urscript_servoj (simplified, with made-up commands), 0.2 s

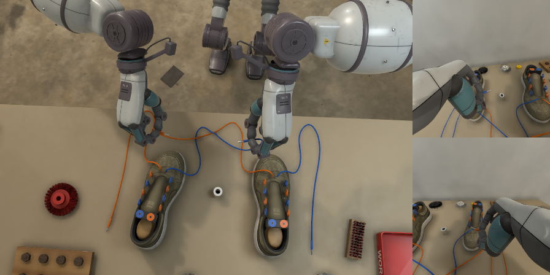R joints 146 62 -97 126 -121 66 -80, 748 -166 157, 23 40 -89, 94 -32 10, 0, tips 25 47 133, 28 66 136, 9 55 79. L joints 145 44 -88 121 62 -87 109, 746 63 201, 23 -28 -93, -90 -43 -10, 0, tips 24 -48 133, 28 -66 136, 8 -56 79. Torso joints 241. Base. Camera 980 5 1023, -27 -6 -96, -16 99 -1
right: servoj([2.5531, 1.0754, -1.6872, 2.1926, -2.1053, 1.1437, -1.4049])
right: rq_move(255)
right: set_thumb([0.025, 0.047, 0.133])
right: set_index([0.028, 0.066, 0.136])
right: set_middle([0.009, 0.055, 0.079])
left: servoj([2.5377, 0.7616, -1.5410, 2.1159, 1.0770, -1.5237, 1.9025])
left: rq_move(255)
left: set_thumb([0.024, -0.048, 0.133])
left: set_index([0.028, -0.066, 0.136])
left: set_middle([0.008, -0.056, 0.079])
set_torso([0.241])
set_base([0.000, 0.000, 0.0000])

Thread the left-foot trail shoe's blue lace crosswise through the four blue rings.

right: servoj([2.5651, 0.9106, -1.6463, 2.1480, -2.0946, 1.3862, -1.2356])
right: set_thumb([0.026, 0.056, 0.129])
right: set_index([0.030, 0.057, 0.130])
right: set_middle([0.009, 0.055, 0.080])
left: servoj([2.5036, 0.9449, -1.5253, 2.2248, 1.0793, -1.3576, 1.7619])
left: set_thumb([0.025, -0.056, 0.129])
left: set_index([0.030, -0.058, 0.131])
set_torso([0.242])
set_base([0.000, 0.000, -0.0001])
